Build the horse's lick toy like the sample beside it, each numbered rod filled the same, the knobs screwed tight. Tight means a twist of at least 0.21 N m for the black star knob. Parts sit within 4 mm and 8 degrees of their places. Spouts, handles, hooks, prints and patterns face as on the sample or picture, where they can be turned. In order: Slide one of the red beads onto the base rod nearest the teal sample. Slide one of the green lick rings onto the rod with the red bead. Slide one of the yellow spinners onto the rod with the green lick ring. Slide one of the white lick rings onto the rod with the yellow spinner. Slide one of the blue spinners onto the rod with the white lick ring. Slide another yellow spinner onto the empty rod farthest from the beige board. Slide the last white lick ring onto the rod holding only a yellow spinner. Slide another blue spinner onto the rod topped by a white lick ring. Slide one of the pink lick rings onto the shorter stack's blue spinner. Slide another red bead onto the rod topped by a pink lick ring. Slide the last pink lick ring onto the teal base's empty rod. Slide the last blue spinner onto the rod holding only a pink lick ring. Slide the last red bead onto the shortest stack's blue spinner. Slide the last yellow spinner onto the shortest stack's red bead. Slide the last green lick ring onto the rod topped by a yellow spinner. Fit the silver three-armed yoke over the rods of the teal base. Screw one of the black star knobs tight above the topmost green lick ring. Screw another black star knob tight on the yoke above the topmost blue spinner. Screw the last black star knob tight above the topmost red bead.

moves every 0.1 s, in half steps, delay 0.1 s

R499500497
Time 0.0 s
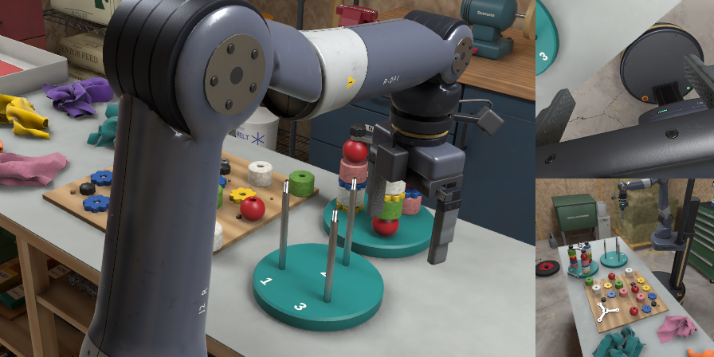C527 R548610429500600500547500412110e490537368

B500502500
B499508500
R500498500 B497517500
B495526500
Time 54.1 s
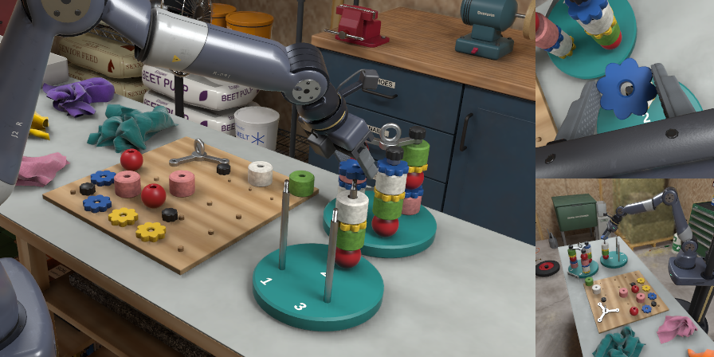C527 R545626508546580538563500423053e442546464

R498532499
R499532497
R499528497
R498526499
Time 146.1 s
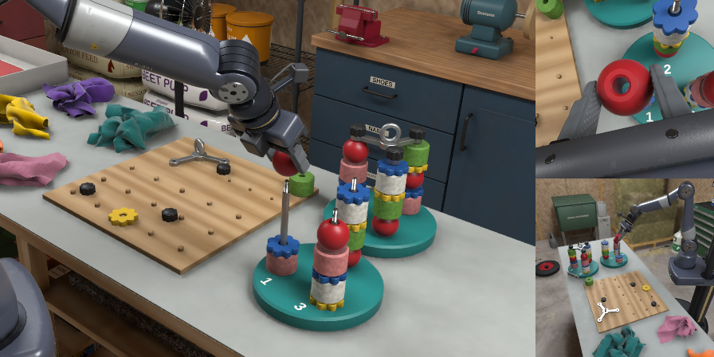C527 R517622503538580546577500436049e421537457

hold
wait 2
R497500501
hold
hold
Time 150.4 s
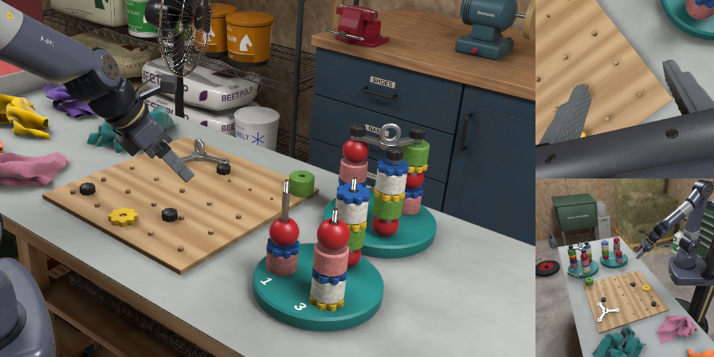C527 R468635522553580528547500412074e399534452

R426544542502518501500
R422546545502520501500
R420548546502520501500
R422546545502520501500
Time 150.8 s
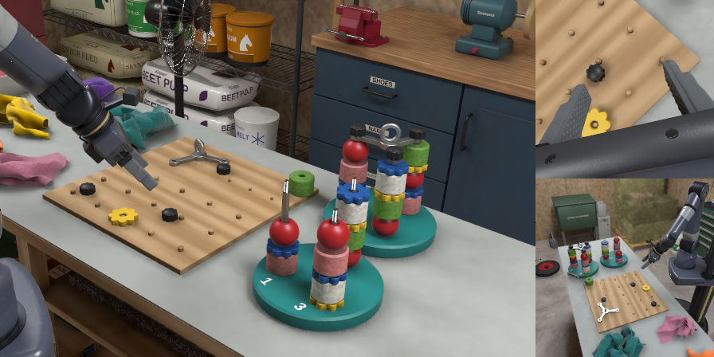C527 R451645531557580520534499406074e402535465

R421546543501520503500
R426542541501518503500
R434538537499516502500
R454528526500512500500
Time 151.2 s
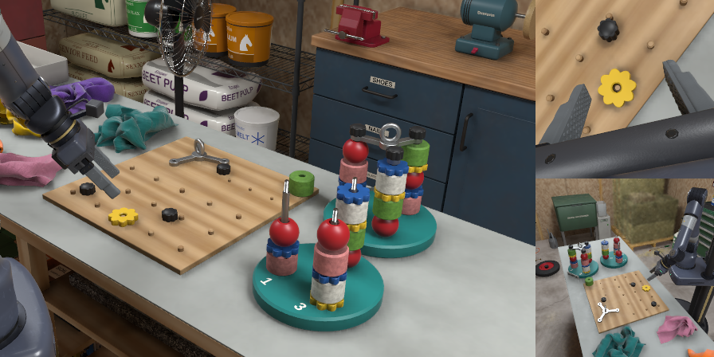C527 R434655541559580512520499402074e399540483

R472518514502508501500
R487508505
hold
hold
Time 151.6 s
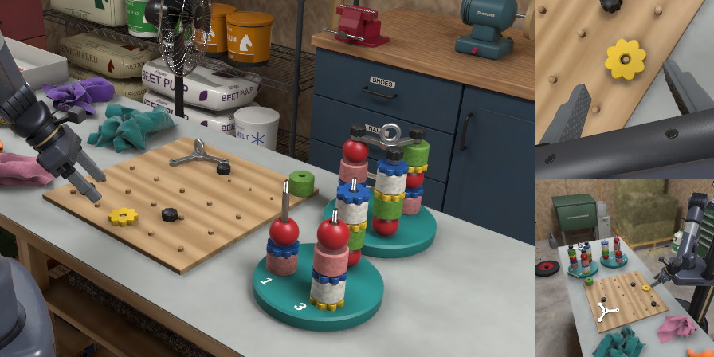C527 R427660545560580508513500401074e396543491

hold
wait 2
R503498497
hold
hold
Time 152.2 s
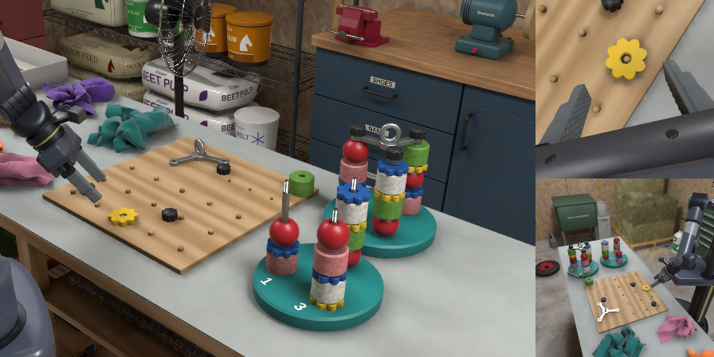C527 R427660545560580508514500401074e396543491

hold
R509510499
R517522501
R530538502
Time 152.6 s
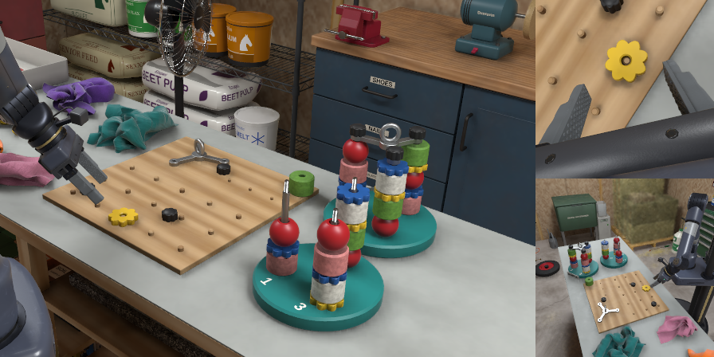C527 R428661545560580508514500401074e396543492

R539550501
R540550502
R534542501
R523530501
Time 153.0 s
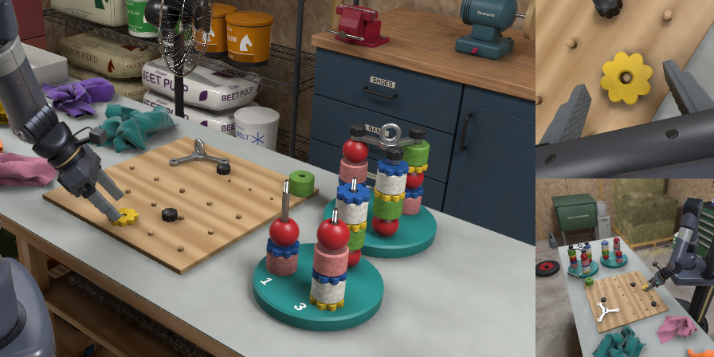C527 R436671546560580508513499401074e400548501

R513518501
R507508499500500500500
hold
R501498498
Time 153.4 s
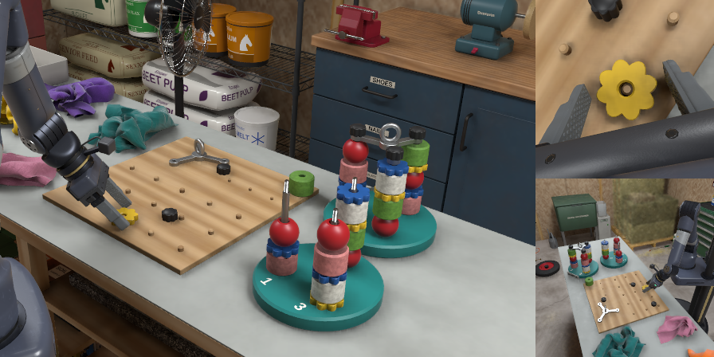C527 R439675546560580508513499401074e402551505

R498498499500500500460
R499498497500500500460
R501500498500500500460
R501500498500500500460
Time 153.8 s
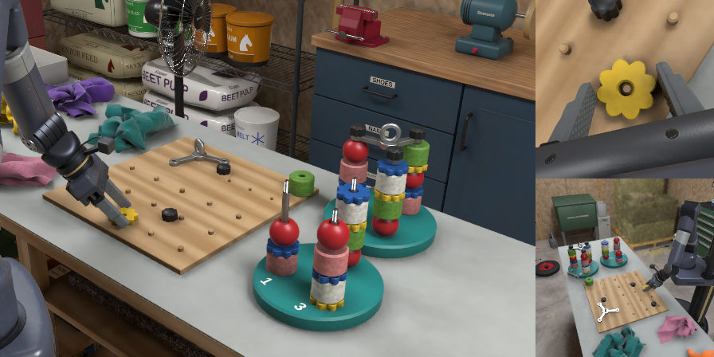C527 R439675546560580508513499401058e402551505

R501500498500500500490
R501500498500500500490
R501500498500500500490
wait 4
R501482498
R503460497
R515432491500502500500
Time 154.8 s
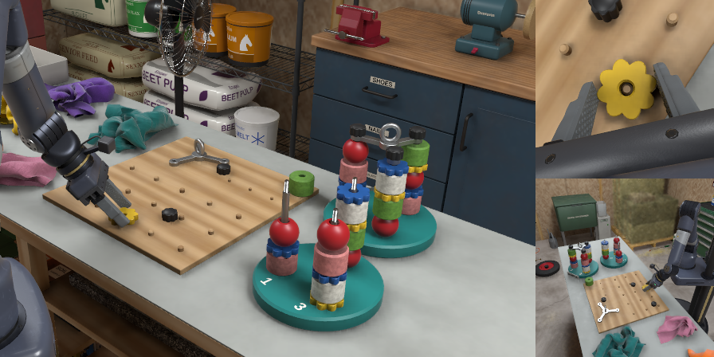C527 R439674546560580507513499401057e402551504

R529412482500506500500
R547414472500512500500
R564424462500516500500
R575434456500518500500
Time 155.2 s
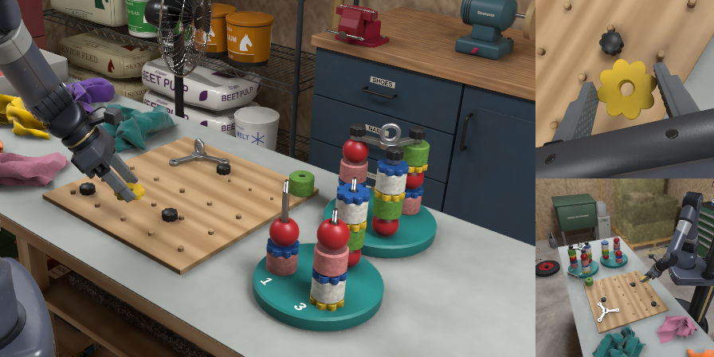C527 R445657543560580505509499400057e403542489

R578438453501518498500
R581440452501518498500
R581442452498518499500
R578444453498518499500
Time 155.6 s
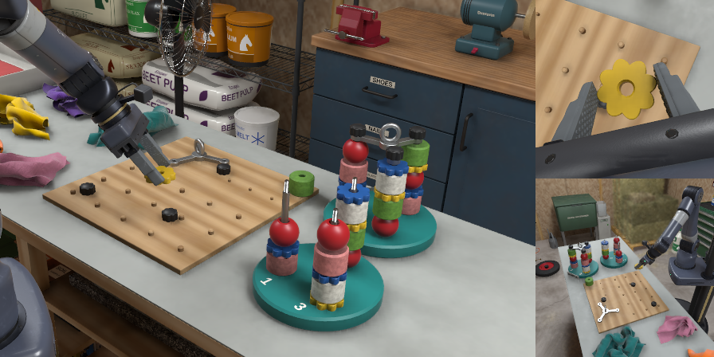C527 R462643533560580497496500400057e407538476

R579444451501520498500
R582444450501520498500
R585448449498520499500
R585458449498520499500
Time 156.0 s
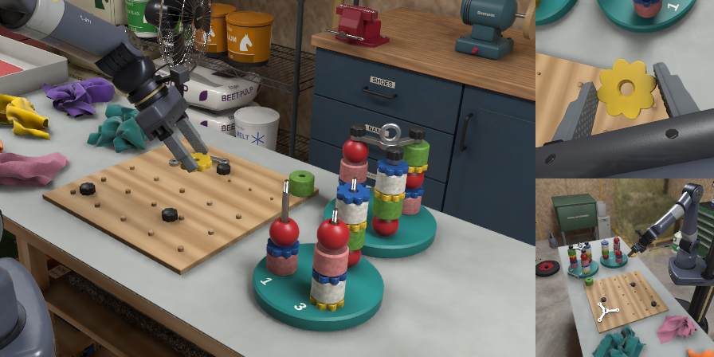C527 R480631523559580489481500402057e409536469

R589466449501520498500
R590478447501520498500
R591488445500522500500
R586496450500520500500
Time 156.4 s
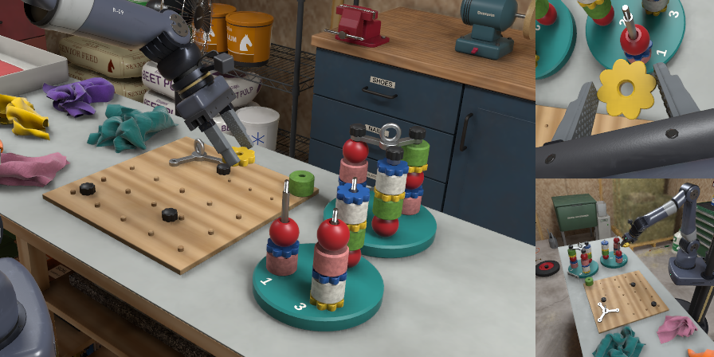C527 R499624512556580480467500406057e415537469

R578500455498518499500
R553502466499512497500
R533502479501508498500
R513500490
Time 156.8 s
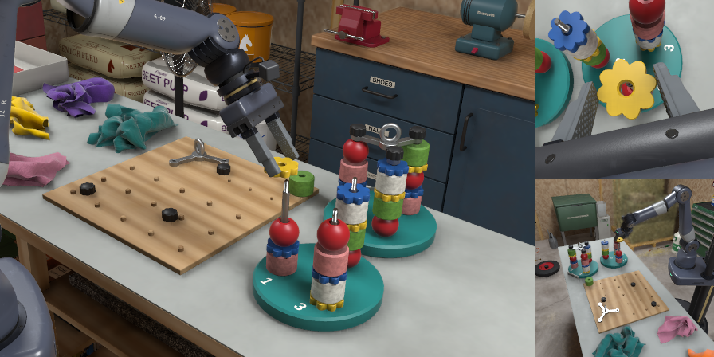C527 R516624503553580472454499411057e424540472

hold
hold
hold
hold
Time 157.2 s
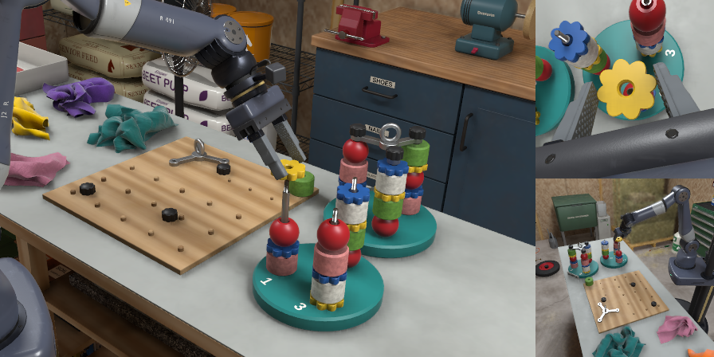C527 R517624502553580472453500412057e425540472

hold
R496500498
hold
R498498499
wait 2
R501510498
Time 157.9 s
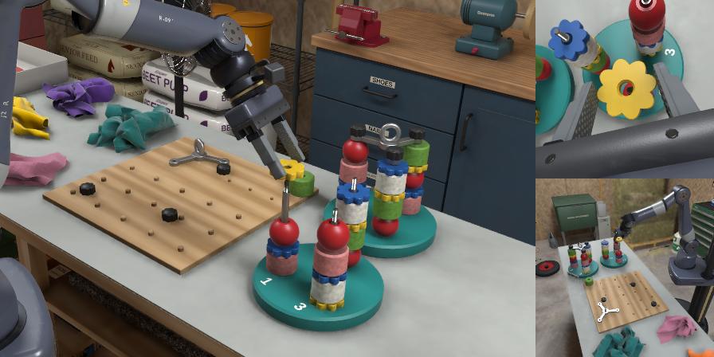C527 R517624502553580472453500412057e425540472

R501524498
R501532498
R498534499
R498540499
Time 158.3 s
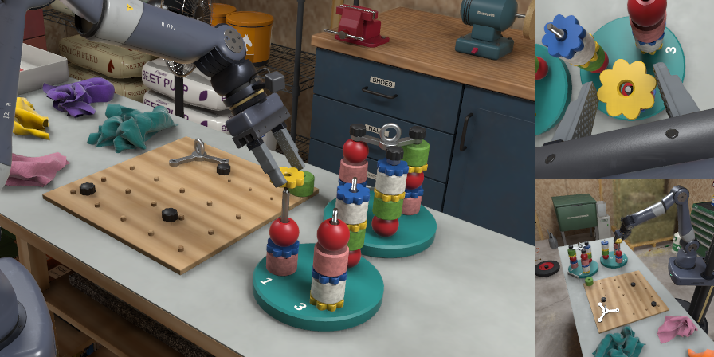C527 R517629502553580472453500412057e427541473

R500546500
R499556497
R499560497
R499546497
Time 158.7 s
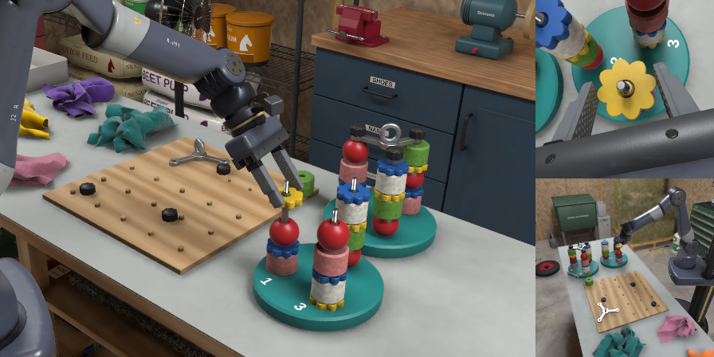C527 R517639502553580471453500412057e431544476

R498528499500500500517
R498512499
hold
hold
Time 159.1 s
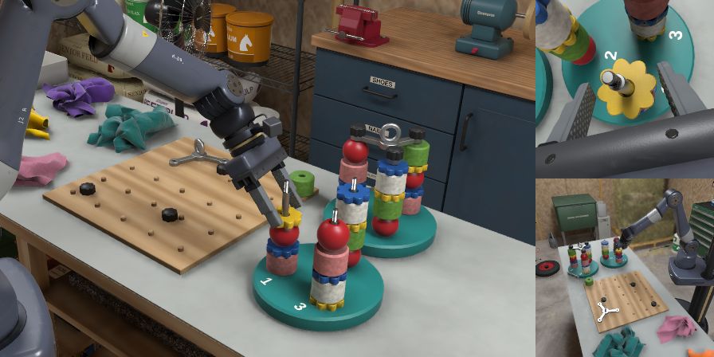C527 R517646502553580471453499412069e434546478

hold
hold
hold
R490484504
R479468513
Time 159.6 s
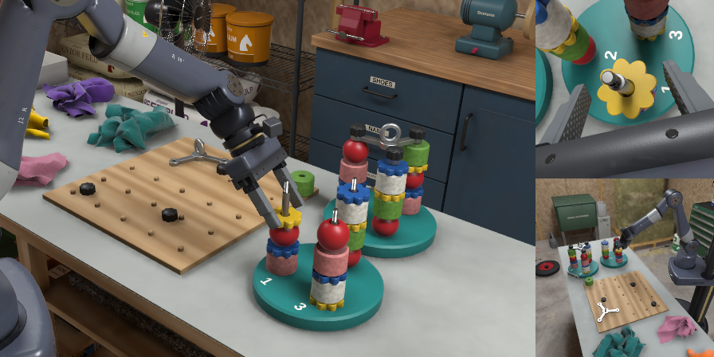C527 R517646502553580471453499412074e434546478

R469456532500496500500
R468456556500494500500
R482480579500490500500
R498506597500484500496
